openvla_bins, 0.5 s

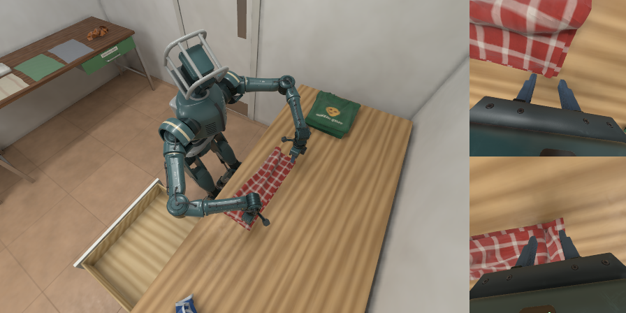R 82 306 1050, 3 57 82, -58 68 -45, 44. L 350 7 1247, 4 58 81, 58 -68 46, 44. Base. Camera 1902, -4 -57 -82

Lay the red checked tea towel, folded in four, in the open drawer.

116 73 145 122 136 125 108 102 148 95 133 122 133 114 128 128 128
